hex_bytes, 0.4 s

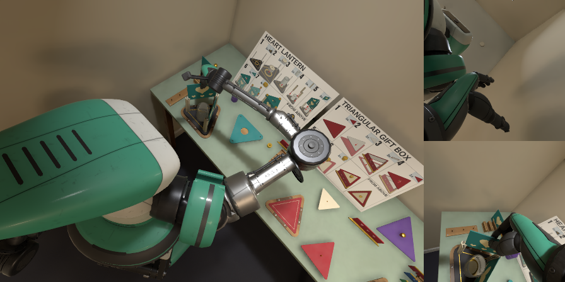R 34 733 556, -15 99 8, -3 -8 100, 0, tips 15 39 124, 17 51 125, 7 45 62, -10 42 56, -22 42 51. L -417 705 348, -51 -54 67, -60 78 17, 96, tips 15 12 123, 21 -106 124, 4 -106 125, -13 -107 122, -28 -104 102. Base. Camera 945, 9 92 39, 99 -10 0

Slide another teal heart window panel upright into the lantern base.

7A880E84D8068A080EFFF800800800800800800800800800800800800800800800800800800800800800000800800800800800800800800800800800800800800800800800800
